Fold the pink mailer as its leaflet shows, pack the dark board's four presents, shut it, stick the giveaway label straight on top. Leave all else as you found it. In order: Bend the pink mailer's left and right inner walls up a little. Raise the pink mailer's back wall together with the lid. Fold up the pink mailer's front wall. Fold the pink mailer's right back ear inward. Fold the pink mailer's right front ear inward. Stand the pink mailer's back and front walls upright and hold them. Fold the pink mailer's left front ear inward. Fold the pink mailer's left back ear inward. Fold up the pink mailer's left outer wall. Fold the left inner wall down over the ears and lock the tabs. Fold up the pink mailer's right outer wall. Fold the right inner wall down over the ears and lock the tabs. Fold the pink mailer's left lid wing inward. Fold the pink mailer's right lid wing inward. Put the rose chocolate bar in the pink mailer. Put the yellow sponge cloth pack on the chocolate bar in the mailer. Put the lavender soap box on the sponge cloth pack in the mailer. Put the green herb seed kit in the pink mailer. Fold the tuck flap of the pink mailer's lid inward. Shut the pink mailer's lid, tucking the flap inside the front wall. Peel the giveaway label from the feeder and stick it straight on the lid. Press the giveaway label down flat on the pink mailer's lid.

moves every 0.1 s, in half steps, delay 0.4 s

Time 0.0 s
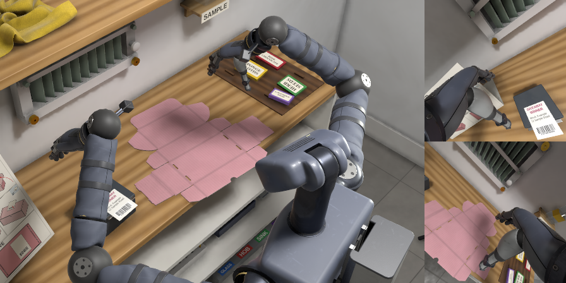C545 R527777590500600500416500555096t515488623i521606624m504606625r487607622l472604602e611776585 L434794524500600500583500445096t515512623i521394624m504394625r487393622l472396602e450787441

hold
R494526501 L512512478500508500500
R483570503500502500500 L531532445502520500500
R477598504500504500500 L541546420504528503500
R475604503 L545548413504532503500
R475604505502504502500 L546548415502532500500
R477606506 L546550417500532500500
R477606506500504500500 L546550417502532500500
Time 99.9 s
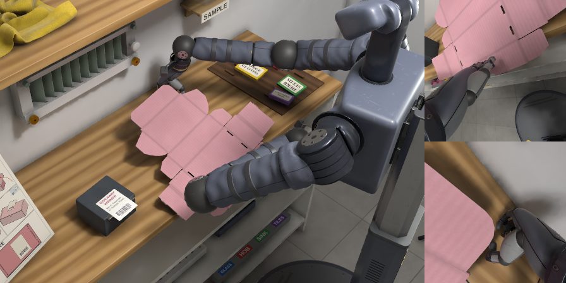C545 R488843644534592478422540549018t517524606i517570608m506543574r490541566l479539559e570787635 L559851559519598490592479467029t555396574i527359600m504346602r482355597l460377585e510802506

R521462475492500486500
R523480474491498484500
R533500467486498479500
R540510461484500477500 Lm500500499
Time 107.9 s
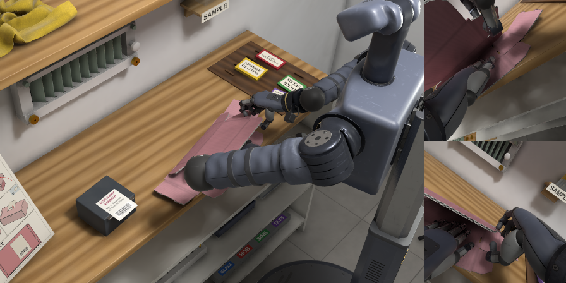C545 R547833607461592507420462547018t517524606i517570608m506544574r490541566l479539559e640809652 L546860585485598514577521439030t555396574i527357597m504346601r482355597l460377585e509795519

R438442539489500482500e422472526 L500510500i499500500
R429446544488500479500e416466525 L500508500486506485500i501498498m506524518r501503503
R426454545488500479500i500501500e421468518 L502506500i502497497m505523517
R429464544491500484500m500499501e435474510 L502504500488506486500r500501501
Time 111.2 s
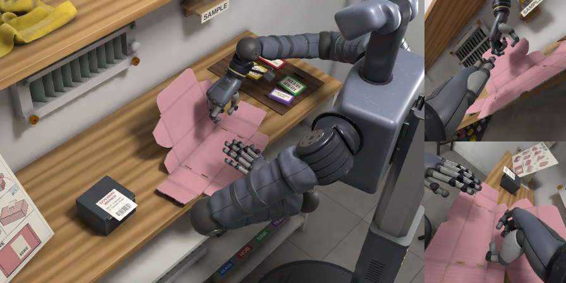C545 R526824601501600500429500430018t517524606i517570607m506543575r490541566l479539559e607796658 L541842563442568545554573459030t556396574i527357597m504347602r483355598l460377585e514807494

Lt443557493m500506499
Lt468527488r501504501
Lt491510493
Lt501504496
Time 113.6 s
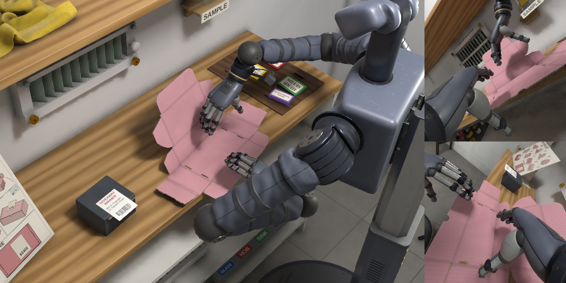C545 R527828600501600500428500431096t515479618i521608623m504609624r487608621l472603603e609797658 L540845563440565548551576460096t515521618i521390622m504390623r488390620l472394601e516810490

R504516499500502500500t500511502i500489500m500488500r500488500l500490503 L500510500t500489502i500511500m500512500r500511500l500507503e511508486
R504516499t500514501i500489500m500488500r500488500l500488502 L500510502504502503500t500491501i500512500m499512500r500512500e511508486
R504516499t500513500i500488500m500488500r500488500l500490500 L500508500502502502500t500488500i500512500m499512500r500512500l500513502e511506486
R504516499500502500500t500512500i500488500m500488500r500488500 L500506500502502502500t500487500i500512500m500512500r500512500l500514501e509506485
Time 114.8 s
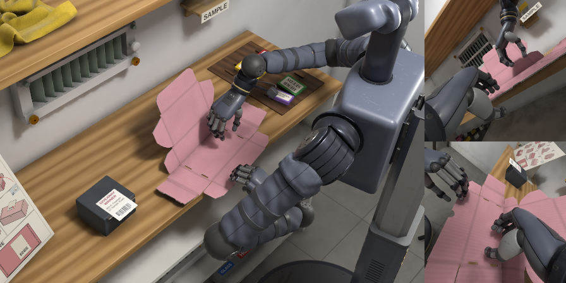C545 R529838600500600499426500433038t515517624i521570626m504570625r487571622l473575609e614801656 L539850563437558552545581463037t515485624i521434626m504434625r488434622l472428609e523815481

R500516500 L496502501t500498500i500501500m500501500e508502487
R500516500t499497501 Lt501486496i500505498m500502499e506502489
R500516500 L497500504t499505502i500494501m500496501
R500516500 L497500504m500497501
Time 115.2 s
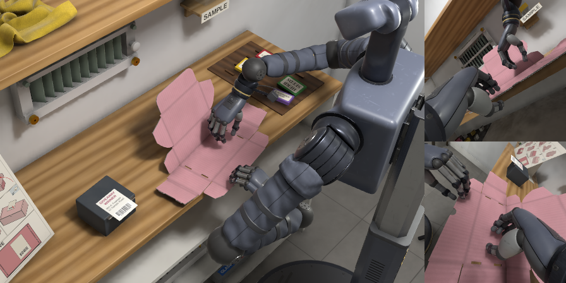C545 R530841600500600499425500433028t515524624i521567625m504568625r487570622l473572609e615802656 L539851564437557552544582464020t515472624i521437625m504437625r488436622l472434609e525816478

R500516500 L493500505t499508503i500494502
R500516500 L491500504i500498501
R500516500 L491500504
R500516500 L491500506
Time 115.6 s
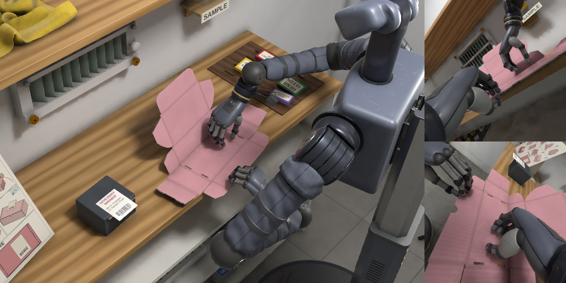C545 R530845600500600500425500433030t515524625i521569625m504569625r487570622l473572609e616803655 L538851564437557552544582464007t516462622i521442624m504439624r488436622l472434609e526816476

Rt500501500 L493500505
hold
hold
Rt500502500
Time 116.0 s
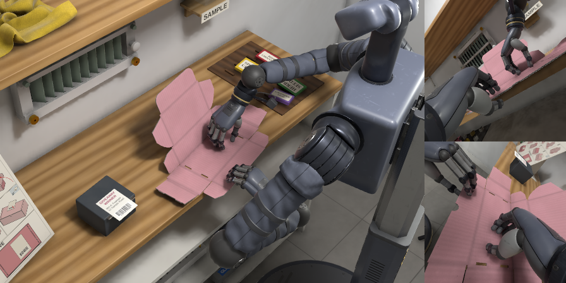C545 R530848599500600499425499433031t515523624i521569625m504569625r487570622l473572609e616804654 L537851565437557552544582464019t515470625i521437625m504437625r488436622l472434609e526816476

Lt500494500i500504500m500505500r500504500l500505500
Lt500493500i500505500r500505500
Li500505500m500506500r500505500l500506500
Lt500494500i500506500m500506500r500505500l500506500
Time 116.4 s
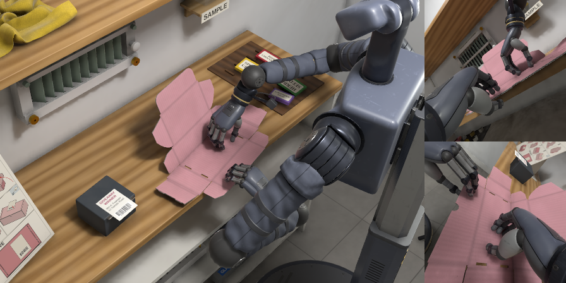C545 R530848599500600500425500433031t515523624i521569625m504569625r487570622l473572609e616804654 L536851566437557552544582464019t515470625i521437625m504437625r488436622l472434609e525816476

Rt500503500 Li500506500m500506500r500505500l500506500
Lt500499499i500506499m500501499r500505500l501506500
Ri500500501 Lt502486495i500506497m501504497r500506500
Rt501503500 Lt503474489i499511495m501507496
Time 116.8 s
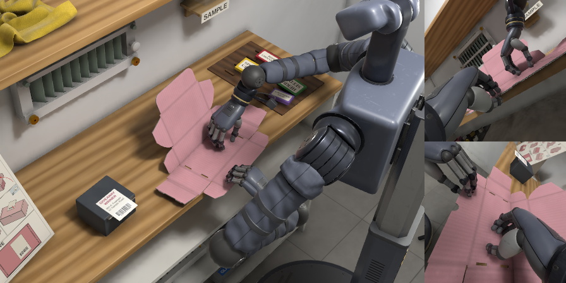C545 R530848599500600500425500433031t515523624i521569625m504569625r487570622l473572609e616804654 L536851566436557552544582464008t515464625i521442626m504442626r488441622l472440609e525816476

Lt504466483i499516492m501510495r500505498l500501500
R502512502 Lt504467484i499515493r501507497l500501500
R500506502t501504500 L498504502t504470485i499516493r501508496
R500502502 Lt504471486
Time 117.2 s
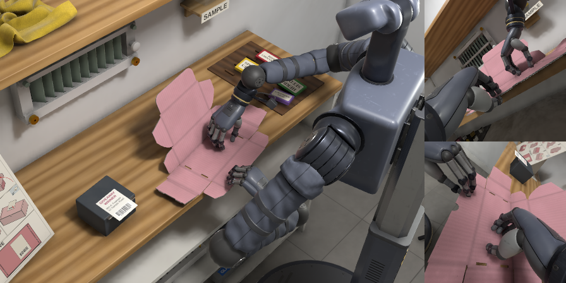C545 R530848599500600500425500433031t515523624i521569625m504569625r487570622l473572609e616804654 L536851566436556552543583464005t515463625i521445625m504443625r487446622l473446609e525816476

R498498502
R493498505500498500500 L495506505499498496500
R486498508500494500500t500498500 L492506511499496496500
R484500509500492500500t499497500i500500499 L492506513499494496500
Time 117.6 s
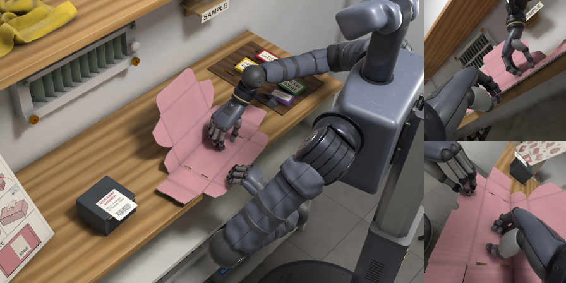C545 R530848599500600499426499433029t515525625i521569626m504569625r487570622l473572609e616804654 L536850566435555553542583464001t515460624i521445625m505444625r487446622l473447609e525816477

R484504509500492500500 L492506511499494496500
R489510504 L493508507499496496500
R496514501 L495506503497498493500
R500516500 L493494503487498481500
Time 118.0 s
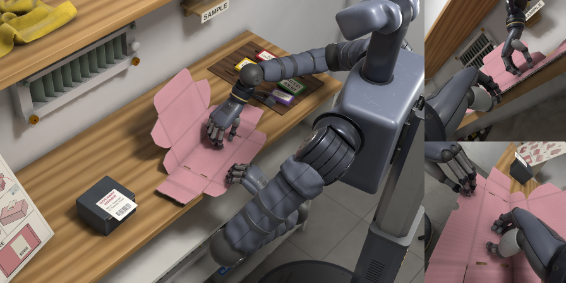C545 R528847601500600499427500431028t516526624i521569626m504569625r487570622l473572609e615804654 L535850567434555551543583465001t516460624i521446625m505444625r487447622l473448609e526816477

L491484506478500467500
Rt500501500 L488480508475500461500e473476491
L486478510475500461500
Rt500502500 L484480509472500462500
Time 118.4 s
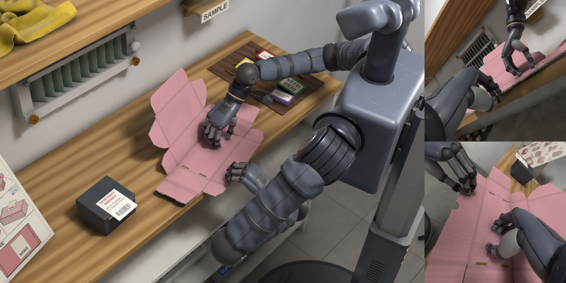C545 R526848601500600500429499429031t515523624i521569625m504569625r487570622l473572609e613803654 L534850568434557549545582465001t516460624i521446625m505444625r487447622l473448609e526817479

L484482511472500462500
Rt500508499i500497500m500499500 L482482511472500462500t502471486m500508497e469476515
Rt501514497i500494499m500497499 L481484513472500462500e468474520
Rt501517496i500492498m500496499 L479486512472500462500e469474523
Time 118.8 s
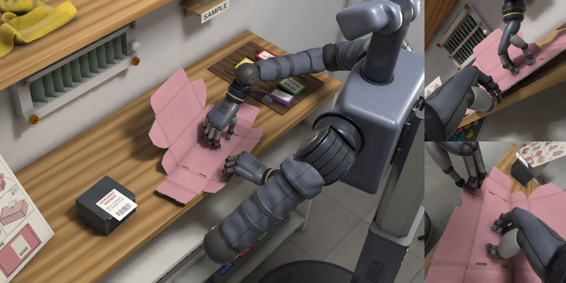C545 R526848601500600500429500429031t515523624i521569625m504569625r487570622l473572609e613803654 L533846569451579536564561453000t516461624i521446625m505445625r487448621l473448609e522813477

Rt501514497i500494499 L479490512472500462500e471474523
Rt499491502i500503501m500503501 L477492514472500462500e473474525
Ri500505502 L477494514472500464500e476474528
Ri500507502 L477496514472500464500
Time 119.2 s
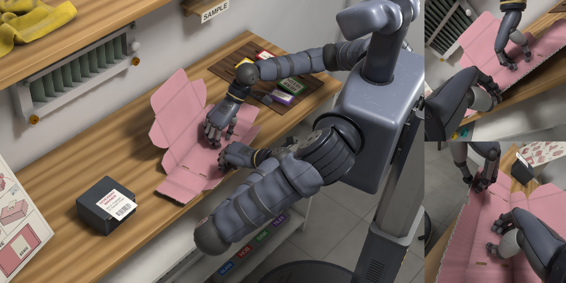C545 R526848601500600500429500429022t516530623i521567625m504567624r487570622l473572609e613804654 L531842570474595519576532443000t515461624i521446625m504445625r487450621l473448609e516808480

R503508505t499490502i500507502 L475498514472500464500
R503478507t499490502m500502501 L475500514474498465500
R502446513500504498500t499491501i500507501 L477504514476498467500
R505430529495518495500t500498500i500501500m499500500 L477508514478500474500
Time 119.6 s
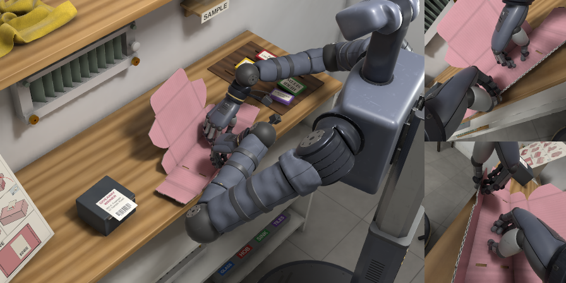C545 R526848601499600499429499429020t516532623i521566625m504568625r487570622l473572609e613804654 L528840572499600501580502440000t515461624i521446625m504446625r488450621l473448609e511803485

R510436545487530492500t500502500i500498499m500499500 L475512514482500478500
R512444557483536491500i500497499 L473516515488500488500
R511448561484538489500 L473520515495500495500t503470485i499513494m500504498
R511456563486538489500i500499500 L473524513500500502500
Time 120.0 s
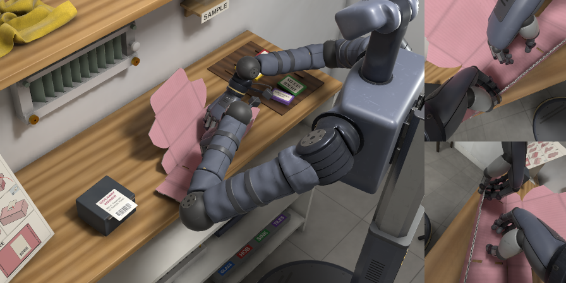C545 R526840603500600499428499431035t514521625i521573626m504570626r487570622l473572609e613802656 L524839574522596484577472442000t515461624i521446624m504447625r488451620l473448609e507799491

R509464559485538491500 L475526512503500505500
R509482549483538493500 L477530512
R507496538483538495500 L482528511t503472487r501506497
R505508529484538497500 L496516501500498502500l501503499
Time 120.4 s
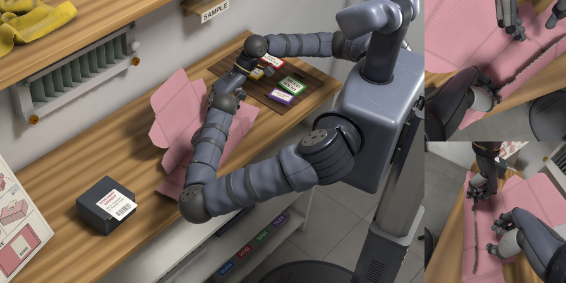C545 R530828614505599487412498453030t515524625i521570625m504569626r487570622l473572609e619796661 L519840577530593478574463444000t515460624i522448624m504448624r488451620l473448609e506798495

R505514527484538499500 L509504494
R505516527484538499500 L516500489501498504500e500498492
R505518525484538499500 L521498488
R505520525486538499500 L525498484503500507500
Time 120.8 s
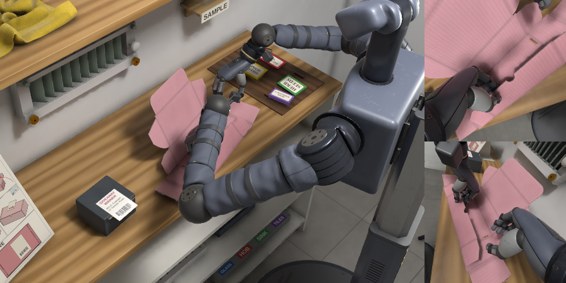C545 R532825624503596472401498483030t515524625i521570625m504569626r487570622l473572609e629794664 L515842579528594480575465443000t515459623i522446625m504447625r487448622l472446610e506798495

R507520526486538499500 L528500483506500511500t502474487i497515493r502507496l501501499
R507520526484538499500 L530502483511498518500
R506520523484538499500 L528504483514498521500
R504522523484538499500 L517506487510500514500t503473487m500504498r501504498l499499500
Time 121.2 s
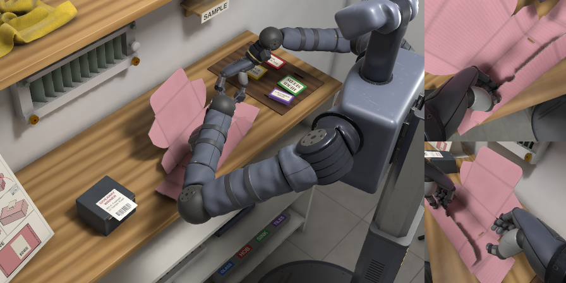C545 R532829629494592461401499512030t515524625i521570625m504569626r487570622l473572609e637795663 L519840577525595482576469443000t515459623i522446625m504447625r487449621l473449609e506797494

R502526521486536497500
R492540521490526498500
R483550517494512499500 Lr500502499
R486536510498504500500
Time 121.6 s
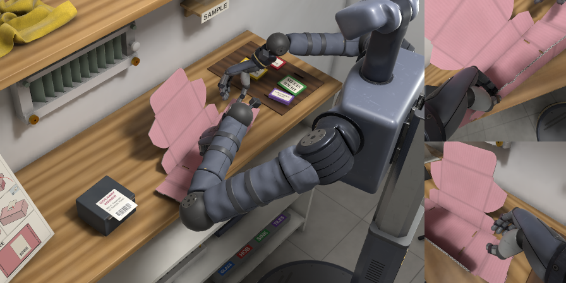C545 R533832634484587454407502536030t515524625i521570625m504569626r487570622l473572609e643796662 L523839575514598490578482441000t514459623i517446624m504447624r488450620l474449608e507799490

R493514503
hold
hold
hold
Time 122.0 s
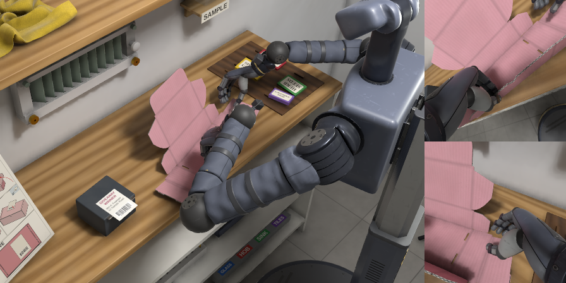C545 R531840638477584451414506550030t515524625i521570625m504569626r487570622l473572609e644800659 L523839575513599490578483440000t514459623i517446624m504447624r488450620l473448608e508799489

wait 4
Lt501486494i502508497m500502499r500501499
Lt500499500i500501500m500501500r500501500
Lt500501500i499499500m500498500r500498500l500498500
L498506498500498500500t500502500i499497500m500497500r500497500l500497500
Lt500502499i499496500m500495500r500495500l500495500
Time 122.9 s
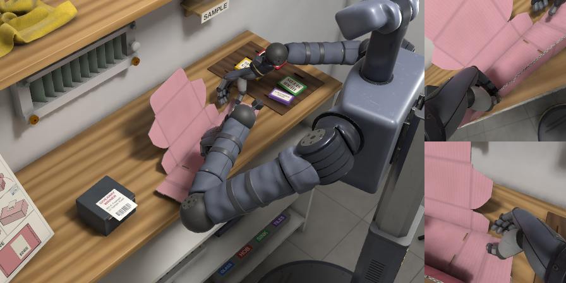C545 R531841638477585452414505550030t515524625i521570625m504569626r487570622l473572609e644801658 L523839575513599490578483440000t514459623i517446624m504447624r488450620l473448608e508799489

Lt500508500i500490501m500491501r500490501l499492500
Lt500512500i501489501m500489501r500489501l499489501
Lt501509501i503492501r500489501l499491501
Lr500492501l500491501
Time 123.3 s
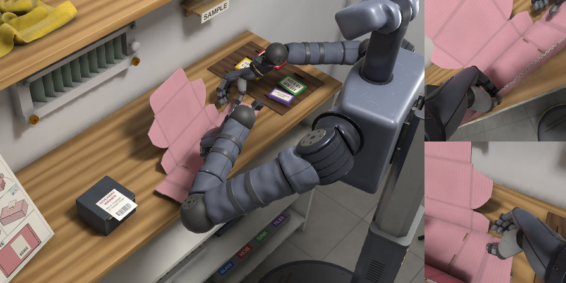C545 R531841638477585452414505550030t515524625i521570625m504569626r487570622l473572609e644801658 L523839574514599490579483441003t514463624i517444624m504445624r488448620l473446608e508799489

Li503499500m500498500
hold
hold
hold
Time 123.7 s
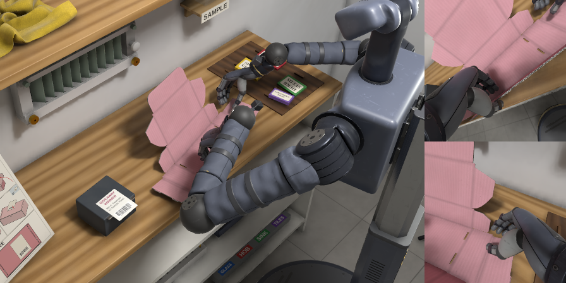C545 R531841638477585452414505550030t515524625i521570625m504569626r487570622l473572609e644801658 L523840574514599490579483441024t515473624i519433625m504434625r488436621l472435609e508799489

hold
L502510500502496502500
L502526498505486507500
L501536496504482509500
L501534496505484507500
L500528498503490505500
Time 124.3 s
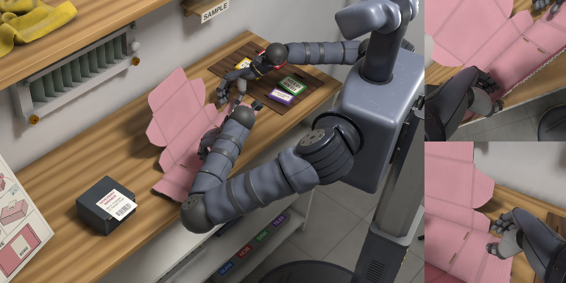C545 R531841638477585452414505550030t515524625i521570625m504569626r487570622l473572609e644801658 L523840574514599490579483441026t515474625i521433625m503433625r488432621l472430610e508799489

L500522500
L500514500
L502514498
Li501497501m501499501
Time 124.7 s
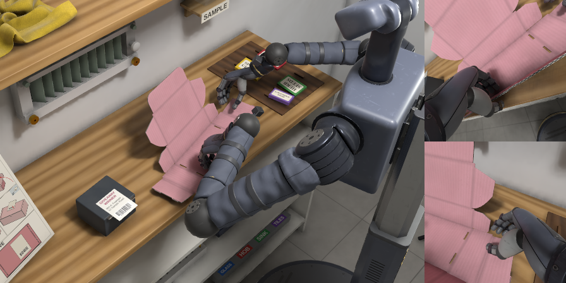C545 R531841638477585452414505550030t515524625i521570625m504569626r487570622l473572609e644801658 L523846574510599494585489449026t515474625i521433625m504433625r488432621l472430610e511804489

Li501496502
Li501495502
R491504504 Lm500498502
R475514512500502500500 Li500494502
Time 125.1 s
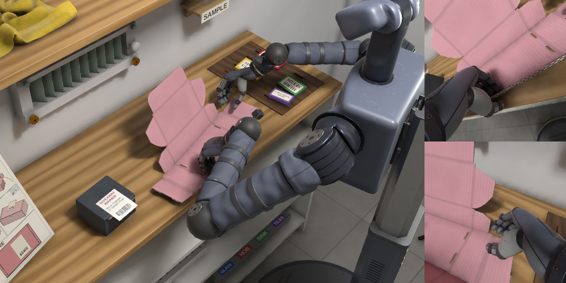C545 R531841638477585452414505550030t515524625i521570625m504569626r487570622l473572609e644801658 L523848574508600496587492451024t515474625i521436624m504434624r488432621l472430610e512805488

R467520512500504500500 Li500494502m500498502
R468520508 Li500493502m500498501
R472518495 Lm500497501
R475514479 Li501492502
R487506469 Li501491501m500497501
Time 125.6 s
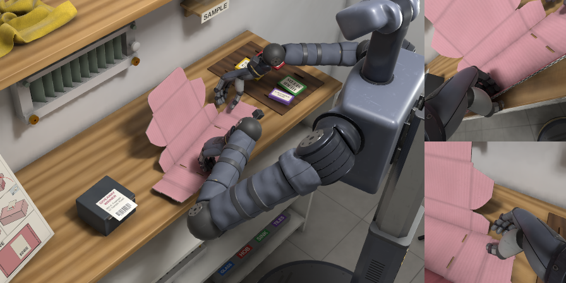C545 R528843639477585452414505551030t515524625i521570625m504569626r487570622l473572609e642802658 L523847574507600496587492451024t515474625i521435625m504434625r488432621l472430610e512805488

R509498465502500502500
R523492466503500505500e527500499 Li501491501
R526488468505500507500
R519488465504500509500 Li501490502
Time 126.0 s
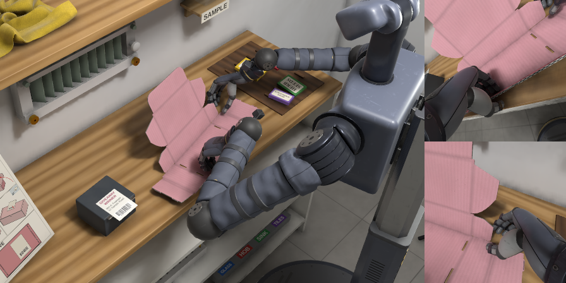C545 R523845637476585452414505552030t515524625i521570625m504569626r488569621l473572609e636806655 L523847574507600496587492451025t515474625i521435625m504433625r488432621l472430610e512805488

R508492459504500509500i500498500 Li501490502m499497502
R496496457504498509500 Li501490502
R484500456504498509500i501498500 Li501490502
R473506460504500509500 Li501490502
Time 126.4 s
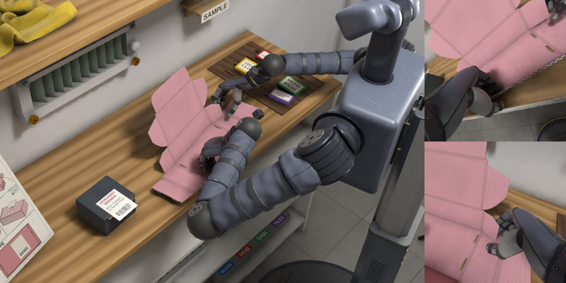C545 R527844630473585455414500552031t515524625i521571626m504569626r487570622l473572609e640807654 L523848574507600496587492451025t515474625i521434625m504433625r488432621l472430610e512805488

R466510465504500509500
R466512477503500507500 Li501490502
R474510489502500502500 Li501490502
R484508499i500501500m500501500 Li501490502m500498501
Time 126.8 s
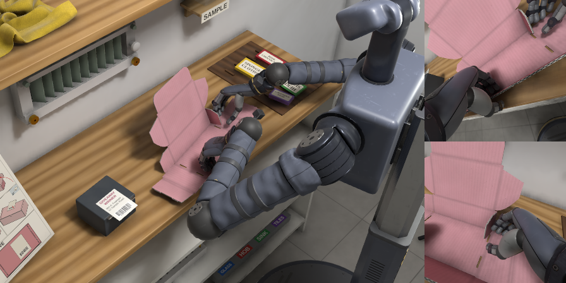C545 R526843621467584458415492551030t515524625i521569626m504569626r487570622l473572609e641811650 L523847574507600496587492451026t515474625i521434625m504433625r488432621l472430610e512805488

Ri500502500
R508500512498500498500
R528492526497500495500m500502500
R541488544496500491500m500501500 Lm501498501
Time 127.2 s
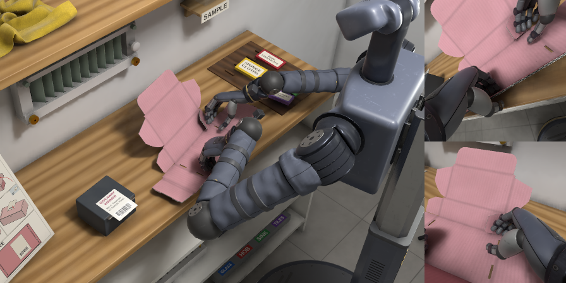C545 R520844617464584460415488551029t515524625i521568625m504568625r487570622l473572609e636816644 L523847574507600496587492451026t515474625i521433625m504432625r488432621l472430610e512805488

R544486559492500486500
R553490553492500488500
R573496526497500495500m500499500 Li501490502m500499501
R581504501502498502500
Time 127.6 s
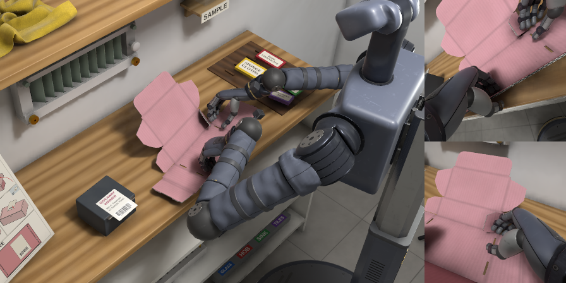C545 R525843621466584458415491552030t515524625i521569625m504570625r487570622l473572609e641812648 L523847574507600497587492451026t515474625i521433625m504432625r488432621l472430610e512805488

R573506491e574458508 Li501489502
R557512486502500502500e555470500
R539520479
R518522471
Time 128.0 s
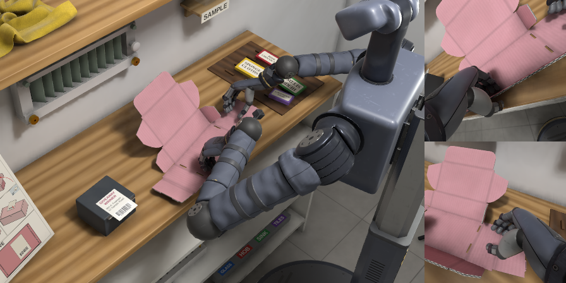C545 R538842628470585456415497552030t515524625i521569625m504569625r487570622l473572609e650804654 L523847574508600497587492451026t515474625i521433625m504432625r488432621l472430610e512805488

R494520464
R475512471
R461502491 Lm499500500
R453494499
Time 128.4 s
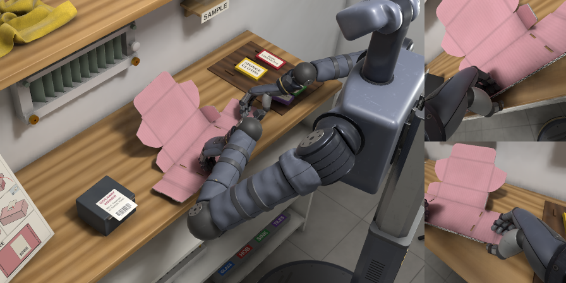C545 R549844624468585457415494552030t515524625i521569625m504569625r487570622l473572609e662799653 L523847574507600497587492451026t515474625i521433626m504432626r488432621l472430610e512805488

R454488506r500502501
R457486500t501501500
R459490488t502502499
R464494477t503503499 Li501489501
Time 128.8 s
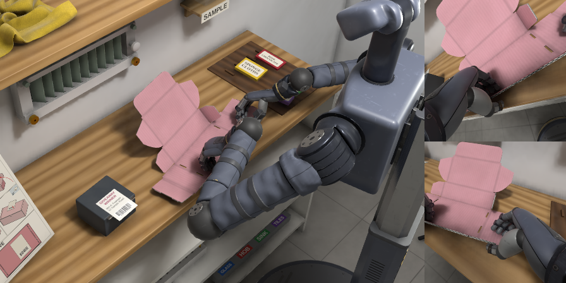C545 R544845620468585457415494552030t514524625i521569625m504569625r487569621l473572609e659805650 L523847574507600497587492451026t515474625i521433626m504432626r488432621l472430610e512805488

R467496467
R477500461
R486506457t504501500 Lm500500501
R495510460m500501500
